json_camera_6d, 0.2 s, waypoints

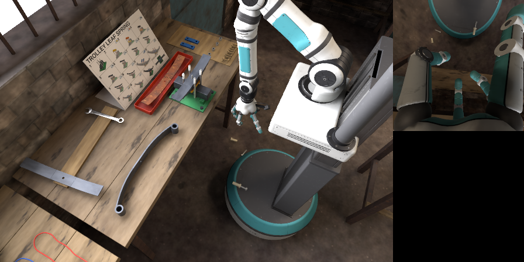R 246 -66 1363, 7 56 83, -95 29 -11, 56, tips 0 -39 146, 109 -36 132, 21 28 146, -20 27 146, -110 -36 132. Base. Camera 1923, 0 -53 -85
{"arm": {"position": [0.246, -0.066, 1.363], "rotation": [0.296, 0.779, -0.552, -0.952, 0.285, -0.108], "gripper": 0.056, "thumb": [0.000, -0.039, 0.146], "index": [0.109, -0.036, 0.132], "middle": [0.021, 0.028, 0.146], "ring": [-0.020, 0.027, 0.146], "little": [-0.110, -0.036, 0.132]}, "base": [0.000, 0.000, 0.000]}

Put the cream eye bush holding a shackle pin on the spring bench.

{"arm": {"position": [0.233, 0.011, 1.342], "rotation": [0.610, 0.654, -0.448, -0.792, 0.531, -0.302], "gripper": 0.055, "thumb": [0.000, -0.036, 0.147], "index": [0.112, -0.036, 0.131], "middle": [0.021, 0.029, 0.147], "ring": [-0.021, 0.029, 0.147], "little": [-0.113, -0.037, 0.129]}, "base": [0.001, 0.000, 0.000]}
